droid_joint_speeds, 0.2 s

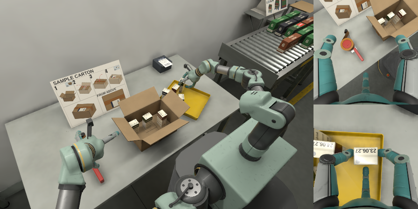R joints 80 52 -95 64 -93 50 -92, 675 -395 86, 49 24 -84, 0 -96 -28, 59, tips 0 -39 146, 33 19 147, -30 18 146. L joints 74 91 -46 127 -100 85 -81, 401 356 346, 52 -37 -77, -19 -93 32, 142, tips 0 82 147, 71 -41 147, -71 -41 147. Torso joints 357. Base. Camera -22 440 1015, 51 -44 -74, -60 -80 6

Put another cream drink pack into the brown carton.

[0.00, 0.00, 0.00, 0.00, 0.00, 0.00, 0.00, 0.61, 0.000, 0.000, 0.000, 0.000, 0.000, 0.000, 0.016, -0.011, 0.000, 0.00, 0.00, 0.00, 0.00, 0.00, 0.00, 0.00, 0.00, 0.000, 0.000, 0.000, 0.000, 0.000, 0.000, 0.000, 0.000, 0.000, 0.000, 0.000, 0.000, 0.00]
